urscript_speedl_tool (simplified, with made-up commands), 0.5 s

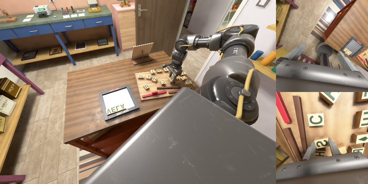R 263 581 584, 0 100 0, -29 0 96, 42. L -549 174 165, 0 100 1, 73 0 69, 110. Base. Head -43 53. Camera 1487, -1 79 61, 100 1 0

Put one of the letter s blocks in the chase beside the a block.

right: speedl(in_tool([0.083, -0.027, -0.079, 0.00, 0.01, -0.03]), a=5)
right: rq_move(175)
left: speedl(in_tool([0.000, 0.000, 0.000, 0.00, 0.00, 0.00]), a=5)
left: rq_move(0)
set_base([0.000, 0.000, 0.000])
set_head([0.00, 0.00])
